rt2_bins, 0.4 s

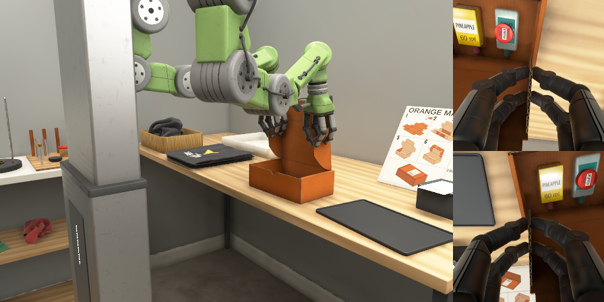R 548 -28 1000, 13 0 -99, 9 100 2, 0, tips 18 -5 146, 18 8 146, -18 8 146, -18 -5 146. L 540 179 1001, 15 0 -99, -15 99 -2, 0, tips 18 9 146, 18 -5 146, -18 -6 146, -18 7 146. Base. Camera -321 -813 1211, 54 82 -21, 83 -55 -1

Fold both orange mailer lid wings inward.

0 101 127 106 130 51 127 255 128 128 128 128 128 128 128 128 128 128 128 128 101 127 106 130 52 129 255 128 128 128 128 128 128 128 128 128 128 128 128 128 128 128
